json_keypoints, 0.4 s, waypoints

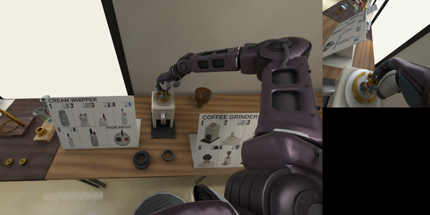R 557 -217 264, 0 -1 -100, 78 63 0, 15, tips 13 26 104, 20 54 105, 4 53 105, -8 34 49, -18 34 44. Base. Head -22 51. Camera 121 -32 723, 58 -23 -78, -37 -93 0
{"arm": {"points": [557.0, -216.0, 384.2, 543.4, -227.7, 264.3, 570.7, -205.9, 264.1], "thumb": [13.0, 25.9, 104.0], "index": [19.7, 54.1, 105.1], "middle": [4.2, 52.8, 104.7], "ring": [-8.2, 33.5, 48.9], "little": [-18.0, 33.8, 43.9]}, "base": [0.0, 0.0, 0.000], "head": [-0.381, 0.894]}

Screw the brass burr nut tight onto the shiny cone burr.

{"arm": {"points": [557.3, -215.3, 383.5, 547.0, -216.5, 263.5, 567.2, -214.0, 263.5], "thumb": [16.3, 48.0, 95.8], "index": [17.7, 42.3, 101.1], "middle": [5.2, 43.8, 100.7], "ring": [-8.2, 34.3, 48.2], "little": [-17.7, 34.0, 43.6]}, "base": [0.0, -0.2, 0.000]}
